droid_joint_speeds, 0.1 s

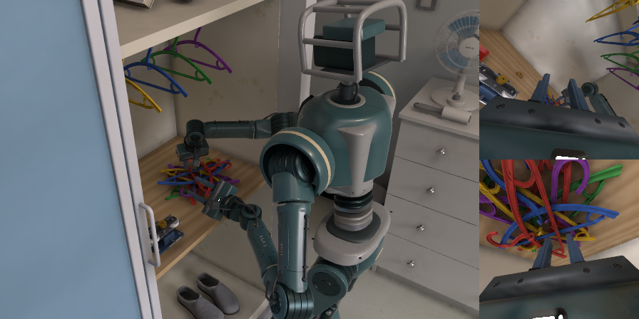R joints 56 -7 -51 48 15 -85 -109, 618 -32 81, 34 -20 -92, 50 86 0, 28. L joints -30 36 -20 138 -71 -36 -53, 383 210 227, 100 -5 6, -8 -75 66, 36. Torso joints 459. Base. Camera -388 1065 1084, 48 -68 -55, -82 -57 -1

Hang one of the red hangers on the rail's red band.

[-0.06, 0.02, -0.10, 0.07, -0.14, 0.05, 0.11, 0.74, 0.00, 0.00, 0.00, 0.00, 0.00, 0.00, 0.00, 0.67, -0.001, 0.000, 0.000, 0.00]
